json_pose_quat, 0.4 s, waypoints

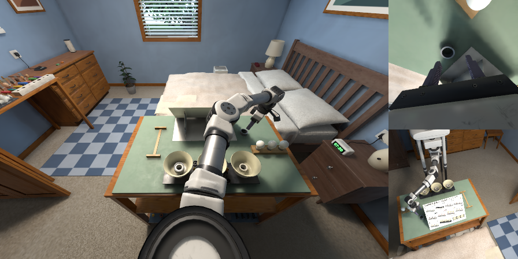R 830 -345 122, 12 17 -98, -79 61 1, 58. Base. Head 0 45. Camera 251 -1 658, 71 0 -71, 0 -100 0
{"arm": {"position": [0.830, -0.345, 0.122], "rotation": [0.092, -0.437, 0.893, 0.049], "gripper": 0.058}, "base": [0.000, 0.000, 0.000], "head": [-0.001, 0.784]}

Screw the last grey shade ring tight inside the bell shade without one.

{"arm": {"position": [0.856, -0.343, 0.053], "rotation": [0.102, -0.437, 0.892, 0.049]}}
